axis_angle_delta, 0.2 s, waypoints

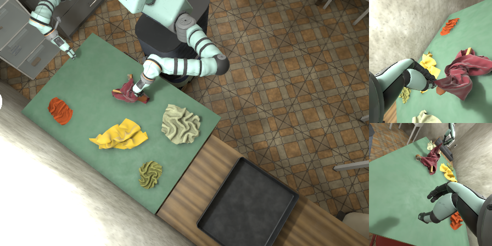R 595 -214 104, 0 0 -100, 23 97 0, 40, tips 13 13 105, 18 66 105, 3 66 105. L 572 239 144, 3 0 -100, -96 26 -3, 0, tips 10 -37 104, 18 -37 104, 3 -37 105. Base. Camera 797 667 1245, -20 -15 -97, -57 82 -1

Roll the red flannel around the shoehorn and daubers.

right position: 0.0 0.0 0.0; rotation: 0.15 -0.03 0.99 1.0; gripper: 4.1; thumb: 0.0 0.0 0.0; index: 0.0 0.0 0.0; middle: 0.0 0.1 0.0
left position: 0.2 1.4 3.0; rotation: -0.31 -0.80 0.51 1.7; thumb: 0.8 -3.2 -2.0; index: -0.4 2.0 -1.3; middle: 0.1 1.0 -0.7
